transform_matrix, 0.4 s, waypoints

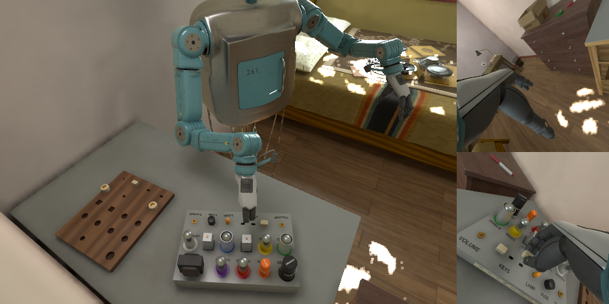R 490 -273 119, 0 0 -100, 84 -54 0, 10, tips 15 34 124, 24 58 125, 7 59 125. L 397 423 205, 0 0 -100, -100 0 0, 96, tips 15 12 123, 21 -106 124, 4 -106 125. Base. Camera 862 -517 816, -64 32 -70, 47 88 -3
right matrix: 0.540 0.842 0.004 0.490 0.842 -0.540 -0.002 -0.273 0.000 0.004 -1.000 0.119; gripper: 0.010; thumb: 0.015 0.034 0.124; index: 0.024 0.058 0.125; middle: 0.007 0.059 0.125
left matrix: 0.000 -1.000 -0.001 0.397 -1.000 0.000 0.000 0.423 0.000 0.001 -1.000 0.205; gripper: 0.096; thumb: 0.015 0.012 0.123; index: 0.021 -0.106 0.124; middle: 0.004 -0.106 0.125
base: 0.000 0.000 0.000

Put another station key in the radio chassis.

right matrix: 0.524 0.852 0.004 0.496 0.852 -0.524 -0.004 -0.255 -0.001 0.005 -1.000 0.095; gripper: 0.000; thumb: 0.018 0.060 0.113; index: 0.021 0.044 0.120; middle: 0.006 0.045 0.118
left matrix: 0.000 -1.000 0.000 0.396 -1.000 0.000 0.000 0.423 0.000 0.000 -1.000 0.205
